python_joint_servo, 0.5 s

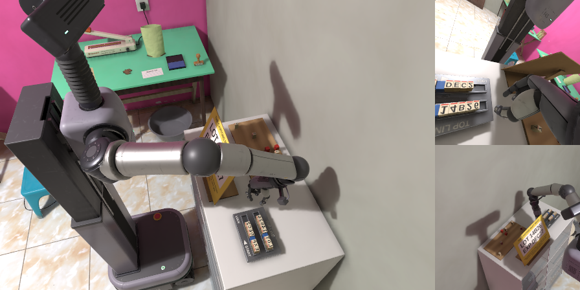R joints 116 27 19 64 -18 -88 -135, 478 -252 75, -7 -19 -98, -74 67 -7, 13, tips 13 21 104, 13 57 105, 5 37 62, -8 34 55. Torso joints 813. Base. Camera 264 -672 899, 14 63 -76, 97 -23 -2
arm.servo_j([2.019, 0.468, 0.330, 1.116, -0.309, -1.532, -2.354])
arm.gripper.move(0.013)
arm.move_thumb(0.013, 0.021, 0.104)
arm.move_index(0.013, 0.057, 0.105)
arm.move_middle(0.005, 0.037, 0.062)
arm.move_ring(-0.008, 0.034, 0.055)
torso.move(0.813)
base.move(0.000, 0.000, 0.000)

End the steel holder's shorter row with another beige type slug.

arm.servo_j([1.810, 0.397, 0.379, 0.766, 0.125, -1.490, -1.561])
arm.move_middle(0.005, 0.037, 0.061)
